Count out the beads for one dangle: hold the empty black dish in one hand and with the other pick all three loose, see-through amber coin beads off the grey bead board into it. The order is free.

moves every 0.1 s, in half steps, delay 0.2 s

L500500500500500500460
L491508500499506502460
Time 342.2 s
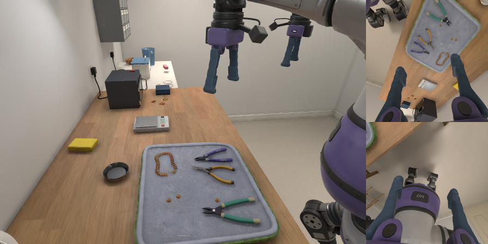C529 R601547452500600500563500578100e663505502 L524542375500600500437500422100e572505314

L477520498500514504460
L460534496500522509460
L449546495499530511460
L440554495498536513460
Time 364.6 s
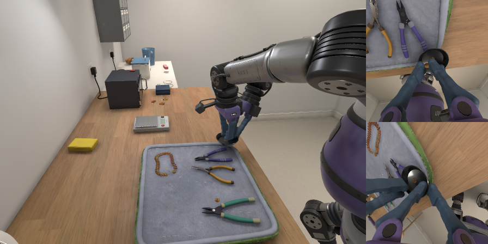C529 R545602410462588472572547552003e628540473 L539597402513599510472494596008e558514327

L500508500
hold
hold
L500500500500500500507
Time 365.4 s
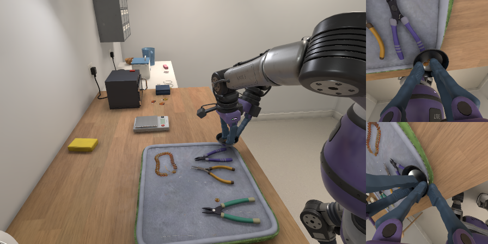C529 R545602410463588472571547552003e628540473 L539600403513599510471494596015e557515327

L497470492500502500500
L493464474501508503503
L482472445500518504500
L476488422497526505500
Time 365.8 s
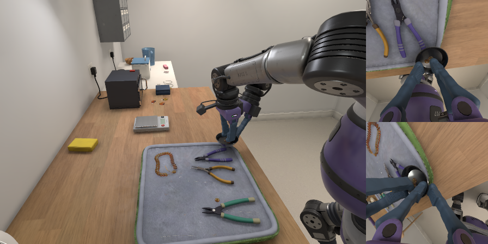C529 R545602410462588472572547552003e628540473 L538595400513599510474494596015e559515324

L471502408496528507500
L469512403496530509500e523542429
L469518403496532509500
L470520405496530509500
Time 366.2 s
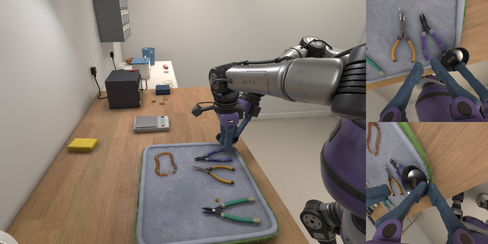C529 R545602410462588472572547552003e628540473 L532595381509599507495494600018e563523308

L471522408494528508500
L475520419495526506500
L480514437496522507500e514610462
Re500500500 L484512450496518505500e508644479
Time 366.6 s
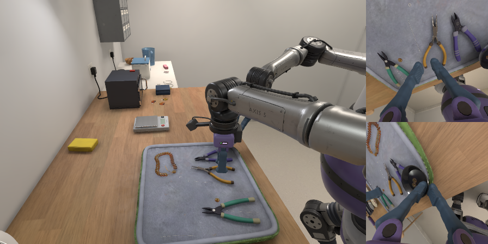C529 R545602410462588472571547552003e628540473 L526599361504600503517496599018e569541293

L487512454496514505500e509640495
L486512455496512505500e514594498
L492510463496510503500e512540497
L495504478497506501500e510512494
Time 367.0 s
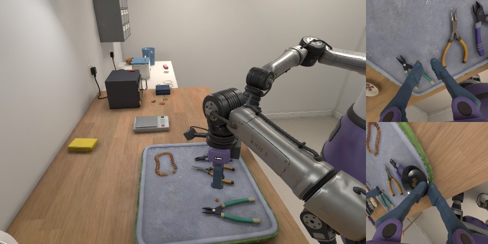C529 R545602410462588472572547552003e628540473 L522601351501600502528498596018e571569291

L495502487497504501500e504498495
L497502492e501494498
Le501494498
hold
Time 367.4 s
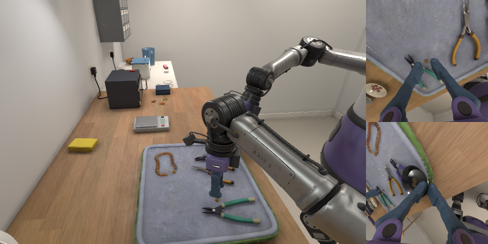C529 R545602410462588472572547552003e628540473 L521602347500600501532499595018e572570290

hold
hold
L500510500
L500520500e504500497
L501528498499502502500e508496493
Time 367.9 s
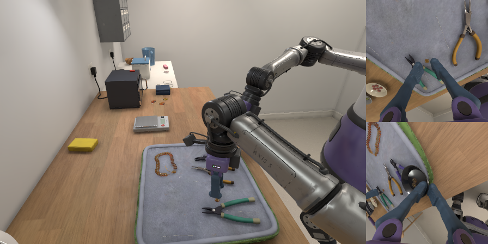C529 R545602410462588472572547552003e628540473 L521602347500600500532499595018e573570290

L503528499
L502526501
L500524500
L498518499
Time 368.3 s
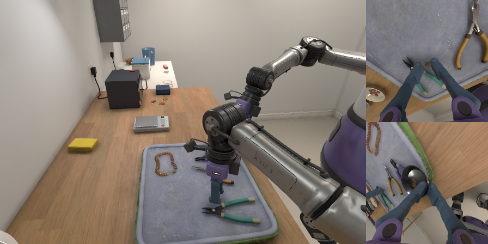C529 R545602410462588472572547552003e628540473 L522608347500600500533500594018e574571289

L500516500
L500518500499500497491
L500518500499500497491
L500518500501500498491
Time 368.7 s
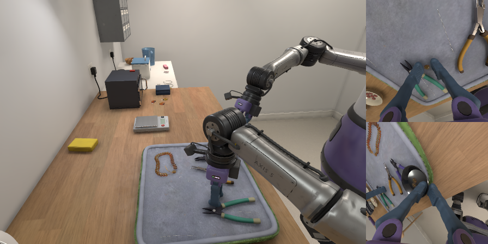C529 R545602410462588472571547552003e628540473 L521610347499600500533500594018e574570289

hold
L501516498500500500494
hold
hold
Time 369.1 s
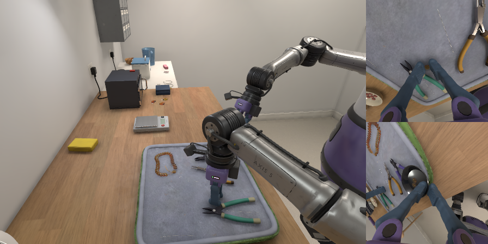C529 R545602410462588472571547552003e628540473 L521610347499600500533500594009e574571289

hold
hold
hold
L500510500
L500500500
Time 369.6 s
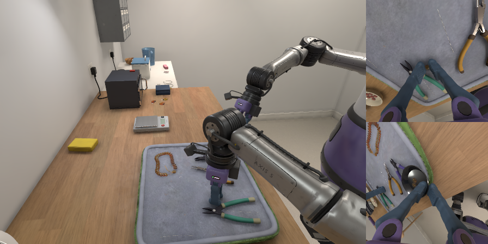C529 R545602410462588472571547552003e628540473 L521610347499600500533500594008e574571289

L503484508499498497500
L506462521501494498500
L511452541503488495500
L517458566504480491500
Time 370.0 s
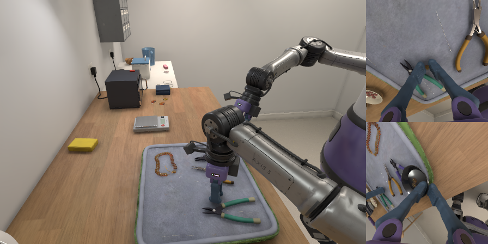C529 R545602410463588472572547552003e628540473 L522606349500600500531500595008e573567289

L521466584506474487500e471344537
L525472595507472486500e469366558
L525478603507470486500e465402572
L524482605507468486500
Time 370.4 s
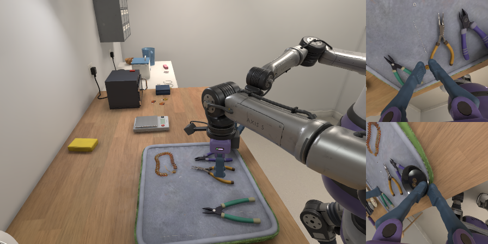C529 R545602410462588472572547552003e628540473 L527598367509600504513495599008e566536298

L525484603507470486500
L523486598508476488500
L522492591507480490500
L518496582506484492500
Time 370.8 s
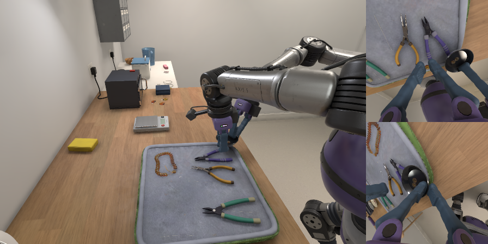C529 R545602410462588472572547552003e628540473 L532594389517598510491491599008e559523314

L514506567504488495500
L510518547504490497500
L507526528504494497500
L504526511
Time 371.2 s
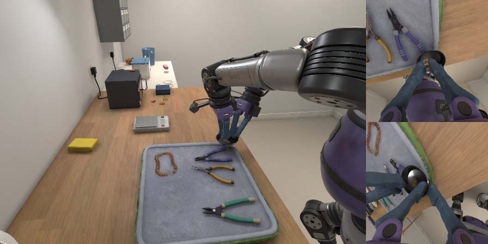C529 R545602410462588472572547552003e628540473 L536596404520597514481490598008e556519326

L503518504
L502508501
hold
hold
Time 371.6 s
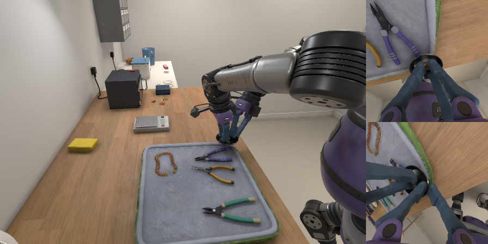C529 R545602410462588472572547552003e628540473 L536600405521597515480489597008e555520327

L498500499500500500507
hold
L500500500
hold
hold
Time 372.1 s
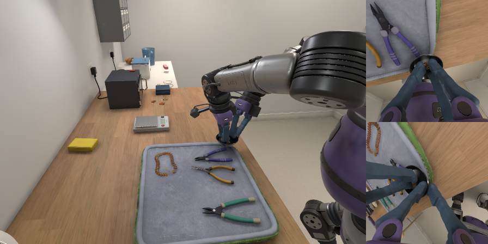C529 R545602410462588472572547552003e628540473 L536600405521597515480489597015e555520327

hold
L501488498
L499468497502502501500
L498462490510510507503
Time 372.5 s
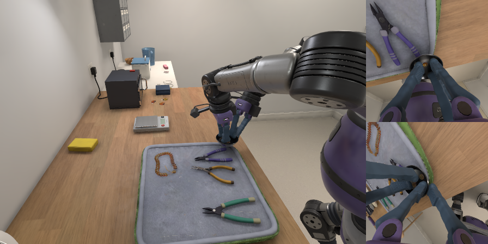C529 R545602410462588472572547552003e628540473 L536599405521597515480489597015e555520327

L499478479521520512500
L500492473526526515500
L499498470528528516500
L499500475528528516500
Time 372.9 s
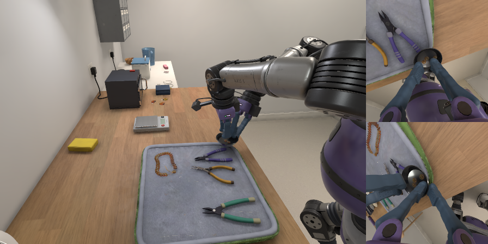C529 R545602410462588472572547552003e628540473 L536593401516595526494474597018e558524315

L502500479524524514500
L502500483519518511500
L500500487514514509500
L500500491508510506500
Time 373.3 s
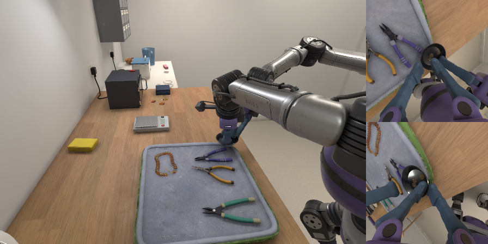C529 R545602410462588472572547552003e628540473 L536593396512590541515457589018e563537301

L501500494505506503500
hold
hold
L498500499500500500500
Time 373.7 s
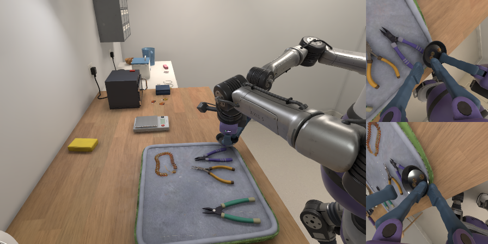C529 R545602410462588472572547552003e628540473 L536593395511588545521453586018e565542298

L498500499
hold
L501506503
L502520505
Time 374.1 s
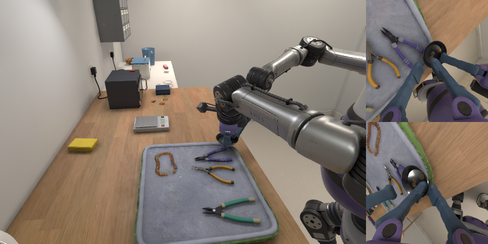C529 R545602410462588472572547552003e628540473 L536593395511588545521453586018e565542297

L503530508
L502534510
L500528509
L502520505
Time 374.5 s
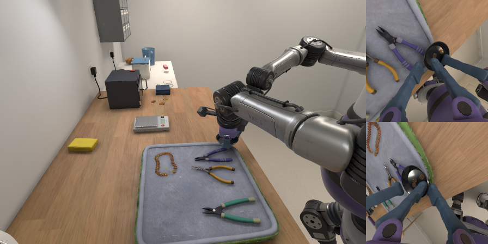C529 R545602410462588472572547552003e628540473 L536599396512588545521453586018e563541299

L501512503
hold
L500502500
L500500500502500501482
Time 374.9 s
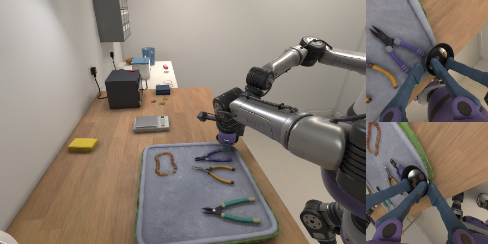C529 R545602410462588472572547552003e628540473 L536602397511588545521453586018e563540300

hold
hold
hold
hold
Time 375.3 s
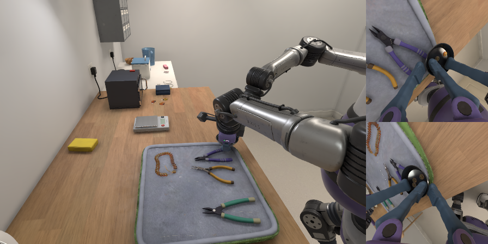C529 R545602409462588472571547552003e628540473 L536602397511588546521453585004e563541300

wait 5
R500500500500500500512
hold
hold
hold
R500500500
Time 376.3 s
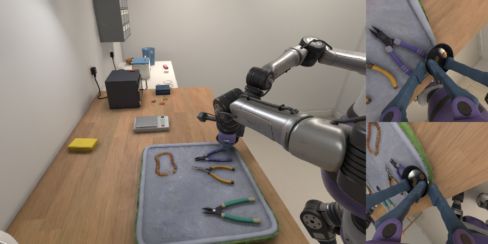C529 R545602410463588472571547552018e628540473 L536602397511588546521453586003e563541300

hold
R504490502
R510472507
R522456515
R536446522
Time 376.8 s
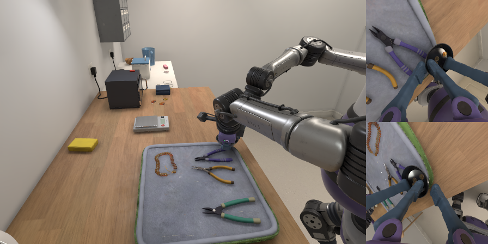C529 R545600410462588472571547552018e629538475 L536602397511588546521453586003e563541300

R546444529500500500540 L494500499500496500500
R555448533500500500540 L480500495500492500500
R557454534500500500540 L463500489500486500500
R551458532500500500540 L448500484500480500500
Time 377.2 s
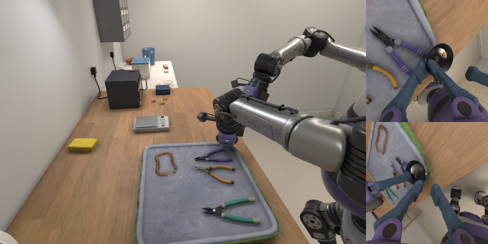C529 R554588415462588472571547552018e636528485 L535602397510588546520453586003e563541300

R543466525501500498540e533470534 L434500479500474500500
R537472520501500498540e528474525 L422498478500470500500
R528478516501500498525e523482520 L415498474499466502500
R520484514e517488515 L411500472499464502500
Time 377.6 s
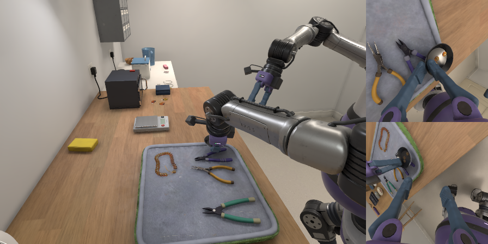C529 R565580422461588472571547552087e643521494 L523602393503588547505453588003e563541300

R512490508e511494510 L409500471500464500500
Re505498504 L408498473500464500500
L408498473499462502500
L411498472499462502500
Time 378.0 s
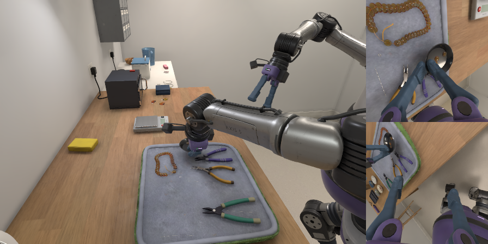C529 R569576424462588472572547552100e646520496 L502602387490588546480453586003e560538304

L410500470499464502500
L409498471499464502500
L411498472499464502500
R502500501 L413500473499466502500
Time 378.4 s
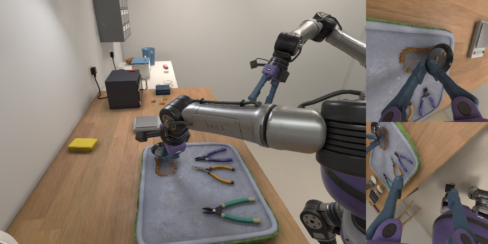C529 R569576424462588473572547552100e646520496 L482602381478588541457453577003e556535312

L419502474500468500500
R500500500 L427504476500470500500
L439516479499476502500
L453530486499482502500
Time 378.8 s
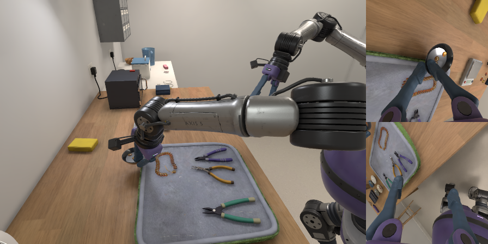C529 R569576424462588473572547552100e646520496 L463602375468589534439454564003e550535323

L470538492499488502500
L485538495e491510522
L495532497502498501500e496500518
L498522499e497496516
